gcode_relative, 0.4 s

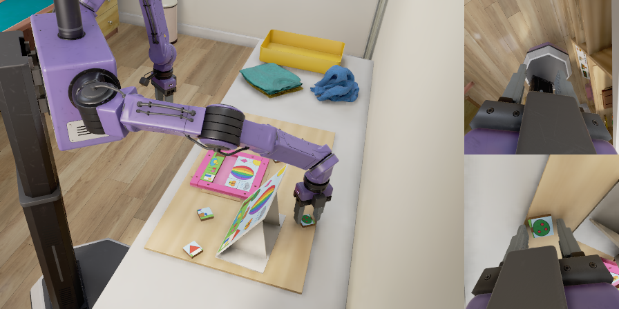R 587 -434 834, 0 0 -100, -100 10 0, 51. L 353 216 867, 0 0 -100, 26 -97 0, 51. Base. Camera -46 -1173 1781, 35 70 -62, 91 -40 7

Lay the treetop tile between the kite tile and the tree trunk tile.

T1 G91 G1 X-0.1 Y-0.1 Z-2.5
